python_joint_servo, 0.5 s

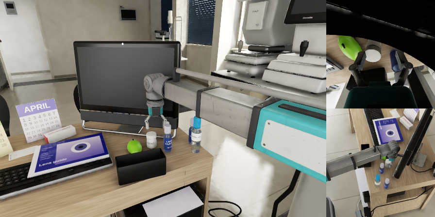R joints -10 143 143 0 -90 30, 804 135 81, 0 1 -100, -34 -94 0, 58. Torso joints 526. Camera 134 418 465, 84 -40 -38, -43 -90 -1
arm.servo_j([-0.176, 0.143, 0.143, 0.006, -1.572, 0.520])
arm.gripper.move(0.058)
torso.move(0.526)

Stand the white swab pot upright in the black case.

arm.servo_j([-0.197, 0.141, 0.141, 0.007, -1.572, 0.541])
